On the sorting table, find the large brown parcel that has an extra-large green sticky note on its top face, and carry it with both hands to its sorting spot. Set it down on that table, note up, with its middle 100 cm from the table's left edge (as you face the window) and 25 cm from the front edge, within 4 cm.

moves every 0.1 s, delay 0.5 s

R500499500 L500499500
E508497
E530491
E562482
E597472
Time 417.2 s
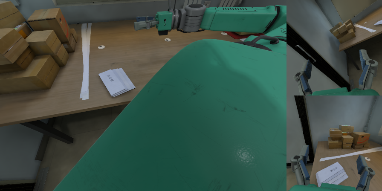C554 R492539367400507498499517599116e623529334 L385545169452507587582539542116e480570083 E443553

E626463
E645457
E652455
E646456
E629462
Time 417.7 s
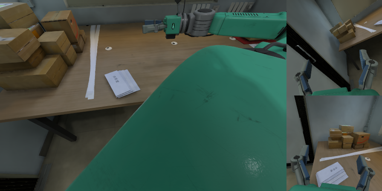C553 R505540367401507508509517598116e632530322 L380546180461507592586539534116e467570085 E449551

E600470
E565481
hold
hold
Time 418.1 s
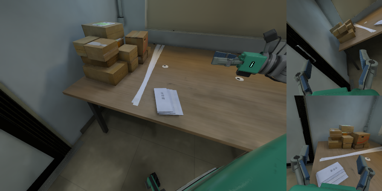C543 R576543343419507559559517579116e661533238 L372549250515507599591539484116e396574123 E480542

hold
hold
hold
hold
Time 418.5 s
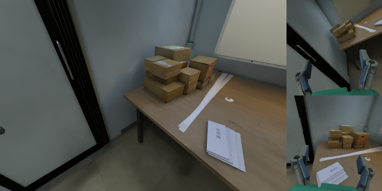C535 R621547295455507589588517543116e648537163 L396553305558507581573539444116e359577182 E507534

hold
R499496500 L499497500
R499491500e500492500 L499492500e500493500
R500485500e500485500 L500485500e500485500
R500479500e500480500 L500479501e500479500
R500474501e500477500 L500474501e499477501
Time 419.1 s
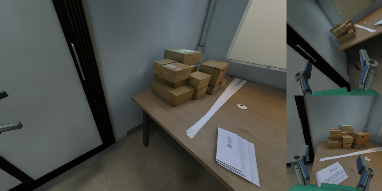C534 R624547289459507591590517539116e645537156 L400553310562507578570539441116e357577189 E510533

R500471501e500474500 L500471500e498475501
R500475500e500477500 L500475500e499478500
R500476500e500478500 L500477500e500478500
R499476500e500478500 L499477500e500478500
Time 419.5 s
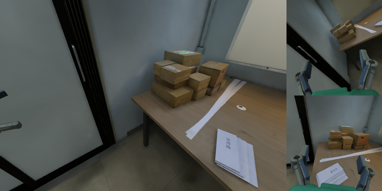C534 R624546289459507591590517539116e645537156 L400552310562507578570539441116e357578189 E510533

R499478500e500479500 L499478500e500479500
R500479500e500480500 L500479500e500480500
R500479500e500481500 L500480500e501481500
R500479500e500480500 L500479500e501480500
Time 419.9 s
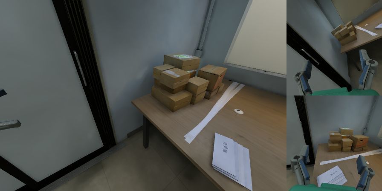C534 R624545289459507591590517539116e645537156 L400551310562507578570539441116e357578189 E510533

R499478500e500479500 L500477500e500479500
R499478500e500479500 L500478500e500479500
R500478500e500479500 L500479500e500479500
R500479500e500480500 L499479501e500480500
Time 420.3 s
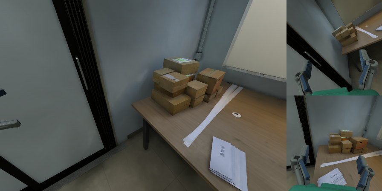C534 R624545289460507591591517539116e645537156 L400551310562507578570539441116e357577189 E510533

R500479501e500480500 L499479501e500479500
R500481501e501481501 L500482500e501480499
R500486500e501485500 L500487500e503484498
R500493500 L500493500
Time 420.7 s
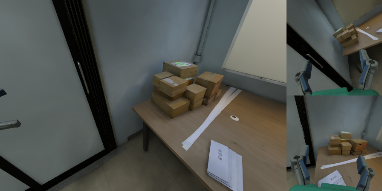C534 R624545289459507591590517539116e645537156 L400551310562507578570539441116e357578189 E510533

hold
hold
hold
hold
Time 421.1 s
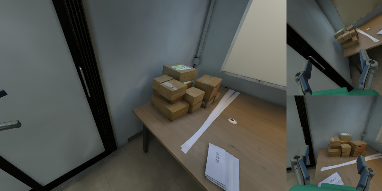C534 R624546290459507591590517539116e645537156 L400552310562507578570539441116e357578189 E510533

hold
L500499501
L500499502
L501500505499500500500
L502500508e494498509
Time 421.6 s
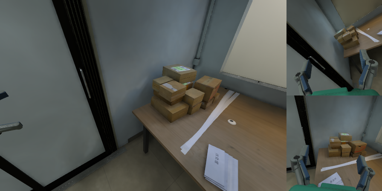C534 R624547290459507591590517539116e645537156 L400553310562507578570539441116e358578189 E510533

L503501512498501499500e492500515
L504501515497501499500e490499519
L506501517497501500500e488495521
L508502519497501500500e486491522
L509502521497501500500e486491526
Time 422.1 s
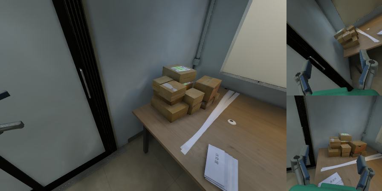C534 R624547290459507591590517539116e645537156 L400553312562508578570539440116e357577190 E510533

L511502524497501500500e486491529
L513501526497501500500e486489533
L515502528496500500500e486486536
L517502529496501501500e486484539
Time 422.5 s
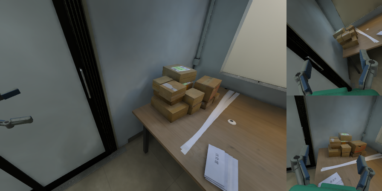C534 R624547290459507591590517539116e645537156 L403554318563510577570536438116e353576197 E510533

L520501529497501502500e488481542
L522501529497501502500e490478543
L525500529498501503500e492475545
R500499499 L527500529498502503500e495472547
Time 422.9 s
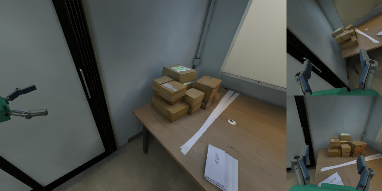C534 R624547290460507591591517539116e645537156 L407556328565513575569533435116e347572209 E510533

L529500529499502504500e498469548
L531500528499503504500e501466548
L532500525500503505500e505464547
L533499523501503506500
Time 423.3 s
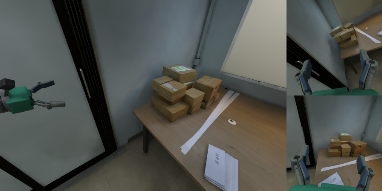C534 R624547290460507591591517539116e645537156 L416556341566518573567531432116e341565226 E510533

L534500521501504507500
L535501519501505507500e517457543
L534501516502505508500e521455540
L532500514502506508500e525453536
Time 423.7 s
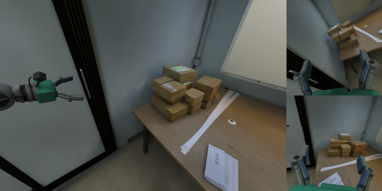C534 R624547289460507591591517539116e645537156 L428557353568523570562533429116e340552246 E510533

L531502512502506509500e529454534
L529503510502506510500e532453530
L527503508502507511500
L523504507501507512500
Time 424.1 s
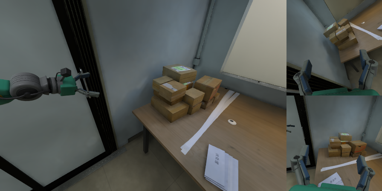C535 R624547289460507591591517539116e645537155 L442558362569529566554540426116e344535264 E510533

L520505505501507513500
L516505504501507513500e543457514
L512504504501506514500e543461510
L508505504500505515500e544463507
